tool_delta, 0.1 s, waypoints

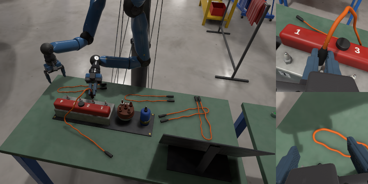R -529 829 976, 0 100 -1, 72 1 69, 94. L -247 777 781, -1 43 -90, -100 0 1, 17. Base. Camera 930, 2 70 72, 100 -3 0

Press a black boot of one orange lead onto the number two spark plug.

R500500500 L500500500500500500483 B500500500
